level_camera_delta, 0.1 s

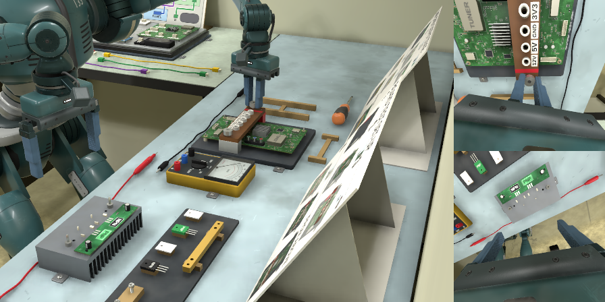R -270 453 868, 0 100 0, -61 0 -80, 110. L 67 546 1334, 0 100 -1, -80 0 60, 19. Base. Camera 1413, 0 46 89, 100 0 0

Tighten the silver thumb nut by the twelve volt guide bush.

R500500500 L499500500500559500481 B500500500
